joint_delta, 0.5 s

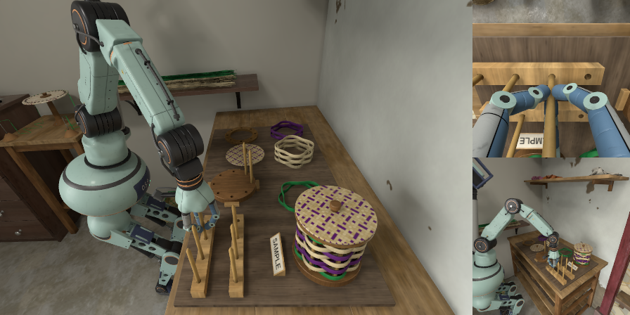R joints 42 27 99 10 46 -109, 361 -341 101, 1 0 -100, 50 87 0, 5, tips 0 -10 146, 9 5 146, -10 6 146. Torso joints 177. Base. Camera 509 -745 591, -8 82 -56, 100 3 -9

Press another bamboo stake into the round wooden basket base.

R469408518484571548495t500507496i490494494m510495494 B500500500
